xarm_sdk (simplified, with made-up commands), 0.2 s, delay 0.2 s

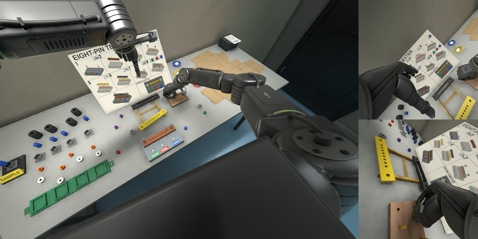R 608 -182 825, 0 0 -100, 54 84 0, 0, tips 14 30 91, 16 45 92, 6 36 62, -8 34 55, -18 33 50. L 567 -47 1120, 0 0 -100, -100 0 0, 81, tips 13 10 103, 18 -89 104, 3 -90 105, -11 -90 102, -24 -88 86. Base. Camera 117 -29 1435, 47 -21 -86, -40 -92 0
right.set_servo_cartesian([607.5, -182.5, 825.0, 180.0, -0.1, 147.0])
right.set_gripper_position(0)
right.move_thumb(14.1, 30.3, 90.7)
right.move_index(15.8, 44.5, 91.8)
right.move_middle(5.7, 36.5, 61.6)
right.move_ring(-8.4, 34.2, 54.8)
right.move_little(-18.1, 32.9, 49.7)
left.set_servo_cartesian([566.6, -46.6, 1120.5, 179.8, 0.1, -89.9])
left.set_gripper_position(850)
left.move_thumb(12.7, 10.3, 103.3)
left.move_index(17.7, -89.1, 104.2)
left.move_middle(3.3, -89.6, 105.2)
left.move_ring(-10.5, -90.1, 102.1)
left.move_little(-23.7, -87.9, 85.7)
base.move(0.0, 0.0, 0.0)

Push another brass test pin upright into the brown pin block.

right.set_servo_cartesian([602.9, -179.3, 846.0, 180.0, -0.1, 147.0])
right.move_thumb(15.6, 35.6, 88.0)
right.move_index(16.3, 39.5, 88.5)
right.move_middle(5.8, 36.6, 56.5)
right.move_ring(-8.4, 34.1, 51.3)
right.move_little(-16.6, 32.9, 46.3)
left.set_servo_cartesian([566.6, -46.7, 1120.5, 179.9, 0.1, -89.9])
